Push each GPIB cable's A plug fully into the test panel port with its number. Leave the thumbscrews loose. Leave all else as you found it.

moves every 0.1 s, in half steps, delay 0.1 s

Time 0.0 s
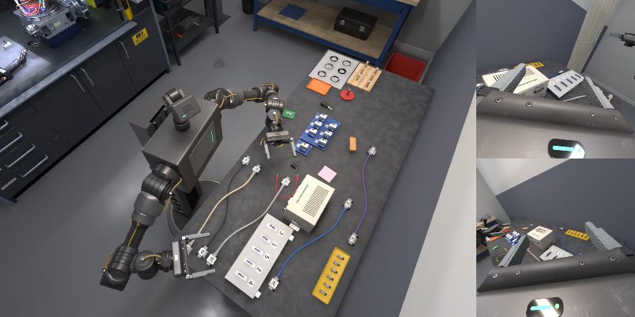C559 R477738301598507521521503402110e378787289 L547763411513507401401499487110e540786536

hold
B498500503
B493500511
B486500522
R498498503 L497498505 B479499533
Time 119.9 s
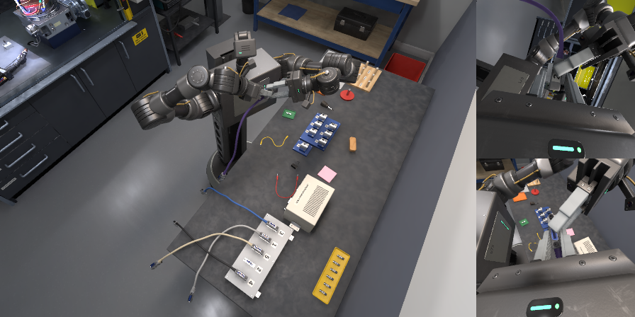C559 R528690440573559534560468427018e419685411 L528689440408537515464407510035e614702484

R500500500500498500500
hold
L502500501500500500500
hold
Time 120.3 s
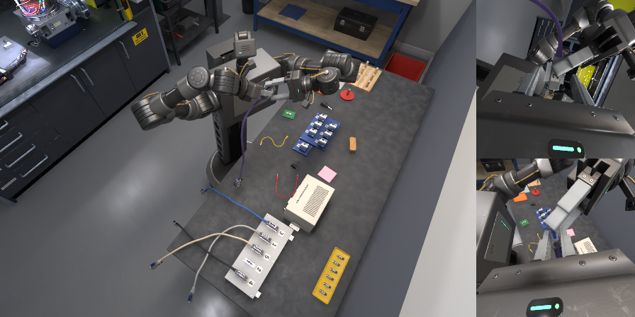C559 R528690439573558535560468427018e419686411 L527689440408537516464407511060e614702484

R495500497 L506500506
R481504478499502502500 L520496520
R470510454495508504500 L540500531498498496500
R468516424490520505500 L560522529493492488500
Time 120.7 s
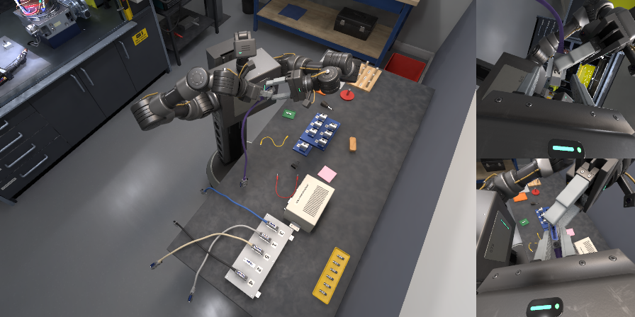C559 R526691438573558535560468427018e417687411 L529689442408537516464407510060e616702485

R471520402485530509500 L573548524487488480500
R473522391483534511500 L577564514484486473500
R472522389481534511500 L575572506484484470500
R469522384481536511500e500492507 L574576503483482467500
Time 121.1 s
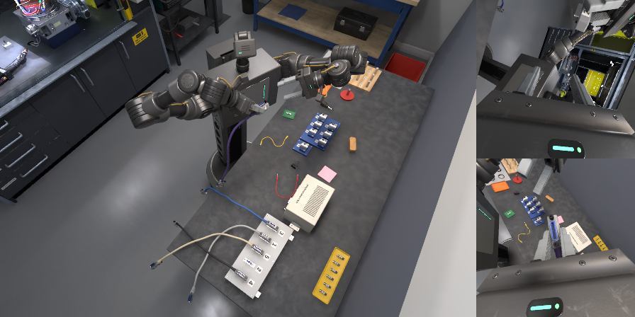C559 R520695419575564517548465420018e412687414 L543697447413549505452413514060e625701497

R469522384481536511500e507496500 L573574502483482467500
R469522384481536511500 L574574503482484469500
R469520387481536511500 L576574504482484469500
R471520388481538511500 L576572504482482469500
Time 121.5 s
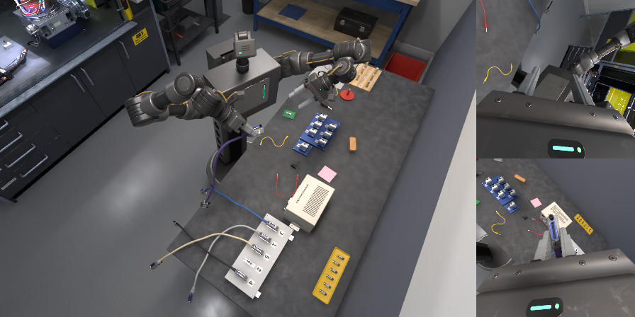C559 R513699395572569491530457415018e411686415 L558713447426566488433428517060e632698511

R469520387481536511500 L576570504482482469500
R466520387482536510500 L574572503484482470500
R467524385485536509500 L577572503485482469500
R469532387486536510500 L577570503483482467500
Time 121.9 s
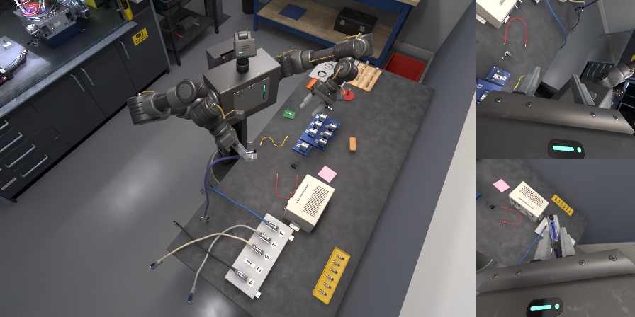C559 R507704372561571465512448415018e413685414 L574728448444577470417446516060e638700522

R472542389487536508500e522502485 L579568504482482469500
R478552399491534506500e519510482 L576568504484484470500
R483564405496532502500e520520473 L578568505484482470500
R488576413501528498500e520528465 L579568504482482469500
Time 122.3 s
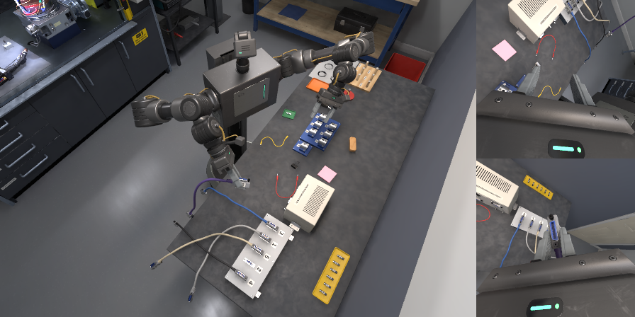C559 R501712350547571447494442418018e417686411 L590742448466583455406467510060e643705531

R492586421505526496500 L577568503482482469500
R498594434509522494500 L573566505484484470500
R506600447511518490500 L569560507484484473500
R511606457515514488500 L554546505487488480500
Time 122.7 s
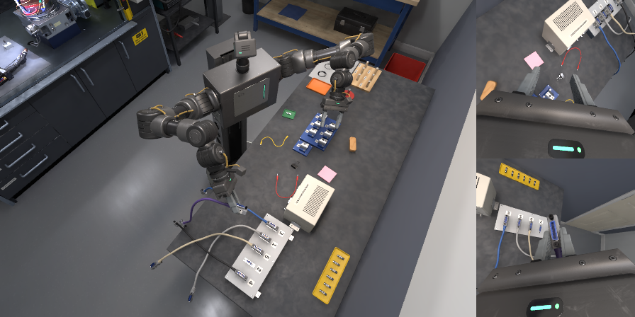C559 R499729333538572442478446419018e421694403 L606757449490581442401489501060e647712538

R514608464517512485500 L537530502491492485500
R515608467518512483500 L518514502
R514610468520512484500e508554469 L504504501499498497500
R514608471520510484500e511552472
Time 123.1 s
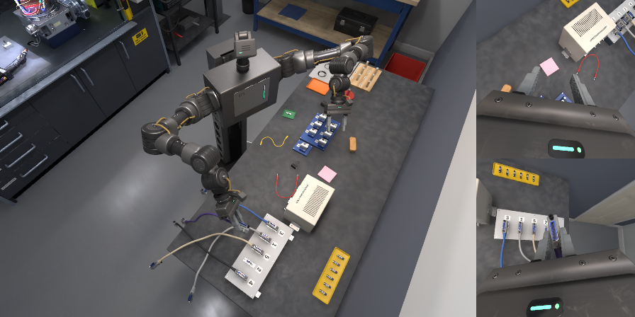C559 R501751325540574447465458416018e422706395 L614764449503577436400500495060e649717541

R516606472520510484500
R517606470517510485500
R517608470517510485500
R517610470520510484500
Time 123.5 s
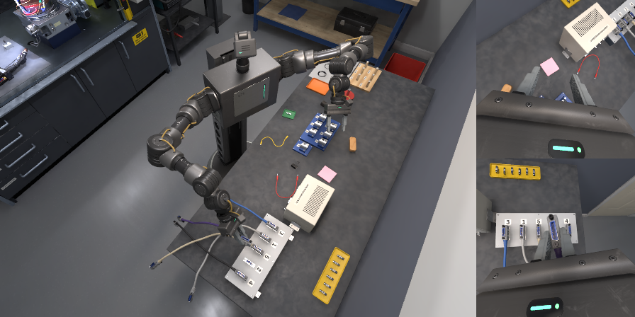C559 R504774319545577454455475414018e425717390 L614764449503577436400500495060e649716541

R517608470520510484500
R517604470517510485500
R515602474514508485500
R512592482512506489500
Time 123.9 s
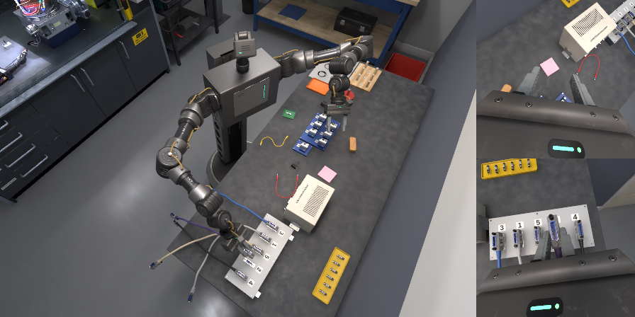C559 R508796312550577461447492416018e431731384 L614764449503577436400500495060e649716541

R507580490507504493500
R503562495
R500544500
R502522501
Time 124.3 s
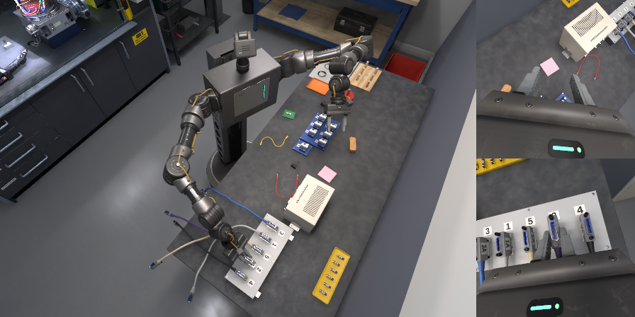C559 R509813309553577464444500417018e435742382 L614764449503577436400500495060e649716541

hold
R500500500
hold
hold
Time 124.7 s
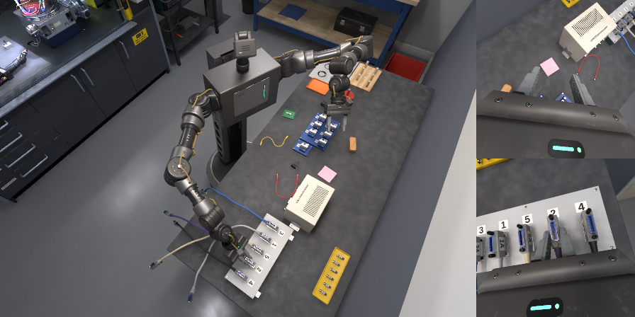C559 R509816309553577464444500417018e435744382 L614764449503577436400500495060e649716541

R502502501
R504504501501500498500
R504506501
R501506498
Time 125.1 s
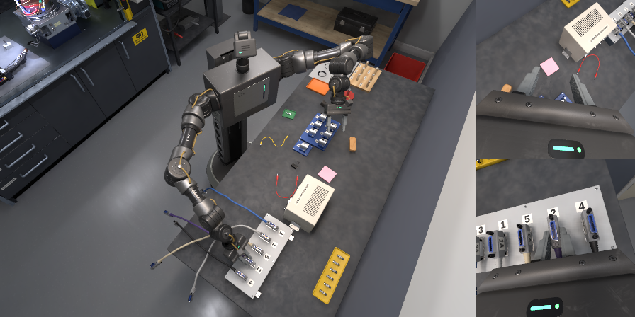C559 R510817309553577464444500417018e436744382 L614764449503577436400500495060e649716541

R500506500
R500508500
R502510501500500500500
R502514501501500503500
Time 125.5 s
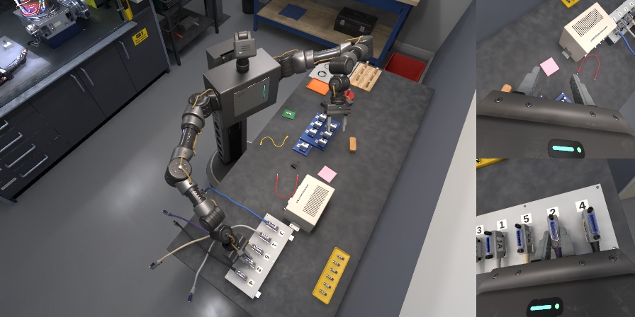C559 R510818309553577464444500417018e436745382 L614764449503577436400500495060e649716541

R500518500502500504500
R500522500 L501500498
R500524500503500502500
R500526500504500505500
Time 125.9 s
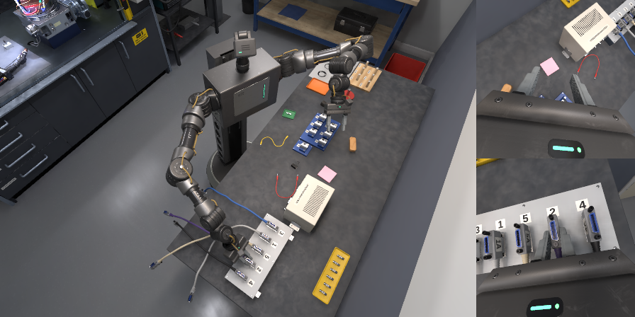C559 R510819309553577464444500417018e437746382 L614764450503577436400500495060e649716541

R500526500
R500526500
R500522500502500501500
R500522500501500498500
